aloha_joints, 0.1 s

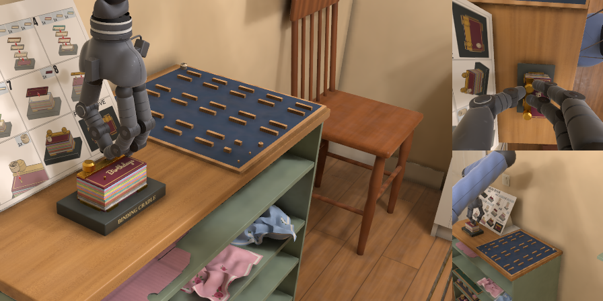R joints 119 6 -117 102 -61 23 17, 699 121 893, 0 0 -100, -98 22 0, 5, tips 0 -15 175, 15 18 178, -15 7 175. Torso joints 562. Camera 264 880 1346, 27 -84 -46, -94 -34 7
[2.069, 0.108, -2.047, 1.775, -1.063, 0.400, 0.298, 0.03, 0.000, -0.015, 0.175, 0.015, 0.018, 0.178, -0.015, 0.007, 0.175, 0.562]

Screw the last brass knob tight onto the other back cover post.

[2.026, 0.128, -1.996, 1.765, -1.125, 0.371, 0.696, 0.00, 0.000, -0.008, 0.172, 0.015, 0.009, 0.175, -0.015, 0.007, 0.175, 0.562]
